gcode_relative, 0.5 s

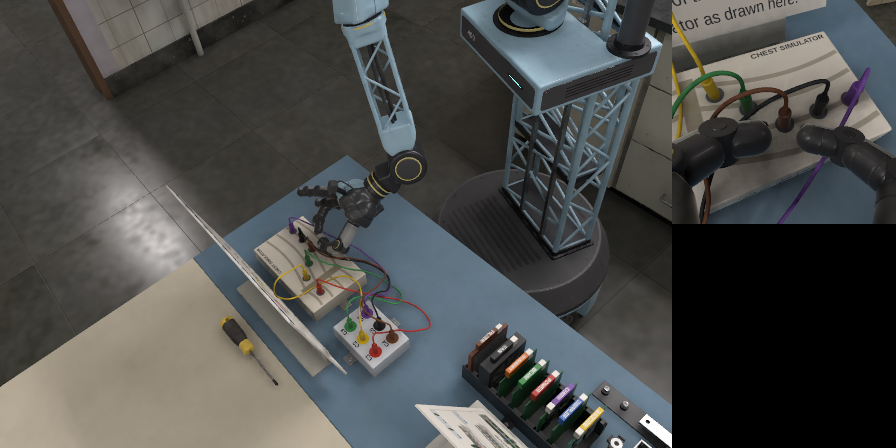R 697 215 76, 79 -7 -61, -10 -99 -1, 17, tips 0 -21 158, 30 125 156, 0 19 160, -30 122 159. Base. Camera 817 1086 1157, -12 -63 -77, -93 34 -13

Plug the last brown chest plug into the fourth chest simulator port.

G91 G1 X-49.0 Y1.2 Z49.6 A-0.1 B1.7 C4.2 S47.7
M100 (thumb) 0.0 -16.9 1.0
M100 (middle) 0.0 15.5 0.9
